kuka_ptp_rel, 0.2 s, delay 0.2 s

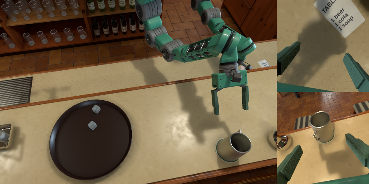R joints 5 37 49 56 127 115 -26, 688 -352 390, 70 -31 -64, -41 -91 0, 104. L joints -21 -11 88 31 53 -139 74, 473 58 53, 0 0 -100, 0 -100 0, 104. Torso joints 306. Base. Camera 751 -812 1029, -43 29 -86, 56 83 0

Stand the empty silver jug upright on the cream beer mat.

END
